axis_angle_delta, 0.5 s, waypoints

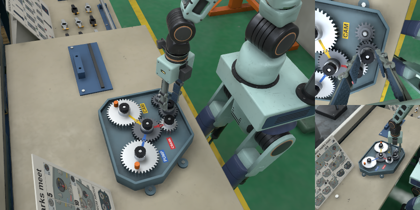R 299 -32 101, 0 0 -100, -91 -41 1, 40. Base. Camera 605 551 828, -27 -60 -75, -94 34 7

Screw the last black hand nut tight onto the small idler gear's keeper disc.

position: 0.1 0.0 0.0; rotation: 0.32 -0.89 0.31 0.4; gripper: 1.8
base: 0.0 0.0 0.0
